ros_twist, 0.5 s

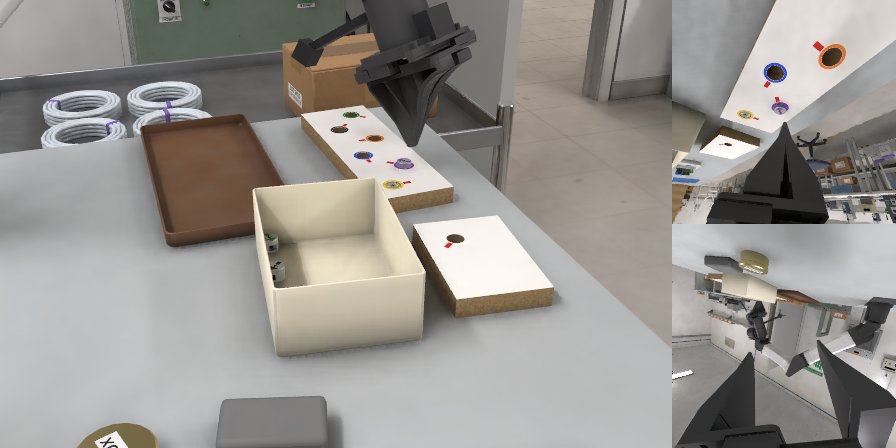R 193 -91 125, 48 84 -26, -85 37 -37, 75. L 573 340 50, 31 -30 -90, 81 57 9, 0. Camera 387 -382 363, 13 86 -49, 99 -16 -1

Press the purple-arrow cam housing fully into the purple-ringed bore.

right_twist: {linear: {x: 0.000, y: 0.000, z: 0.000}, angular: {x: 0.00, y: 0.00, z: 0.00}}
right_gripper: {position: 0.075}
left_twist: {linear: {x: -0.007, y: 0.004, z: -0.029}, angular: {x: 0.01, y: 0.06, z: 0.02}}
left_gripper: {position: 0.000}
